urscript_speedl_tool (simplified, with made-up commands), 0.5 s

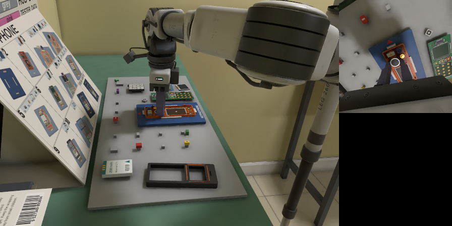R -14 344 664, 0 100 1, 6 -1 100, 25. Camera 381, 1 47 88, 100 -3 0

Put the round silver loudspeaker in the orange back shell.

speedl(in_tool([0.000, 0.000, 0.003, 0.00, 0.00, 0.00]), a=5)
rq_move(163)
